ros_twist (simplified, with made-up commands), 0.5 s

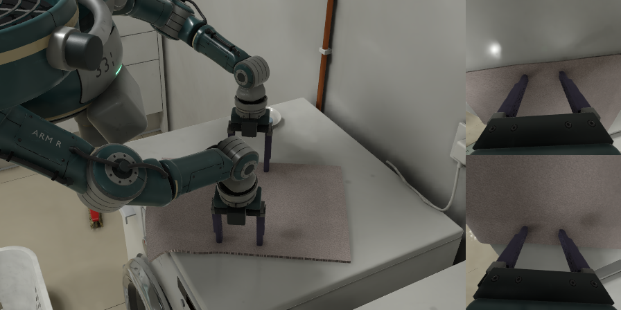R 325 89 18, -3 21 -98, 98 22 2, 66. L 274 321 17, 2 -5 -100, 98 22 1, 66. Camera 551 -658 772, -25 77 -58, 95 31 1

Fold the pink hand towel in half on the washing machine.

right_twist: {linear: {x: -0.002, y: 0.002, z: -0.003}, angular: {x: 0.00, y: 0.01, z: -0.01}}
right_gripper: {position: 0.066}
left_twist: {linear: {x: 0.000, y: 0.000, z: 0.000}, angular: {x: 0.01, y: 0.01, z: -0.02}}
left_gripper: {position: 0.066}
